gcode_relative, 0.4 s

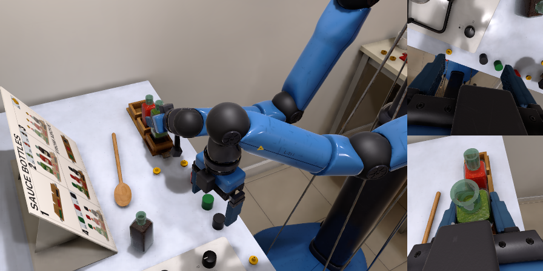R 463 -505 101, -14 -80 -58, -98 18 0, 48. L 601 -106 224, 0 0 -100, 0 -100 0, 94. Base. Camera 971 212 876, -51 -51 -69, -76 64 8

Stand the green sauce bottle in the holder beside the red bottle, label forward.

T1 G91 G1 X-2.9 Y-2.6 Z-6.0 A0.1 B-0.1 C-2.1 S38.3
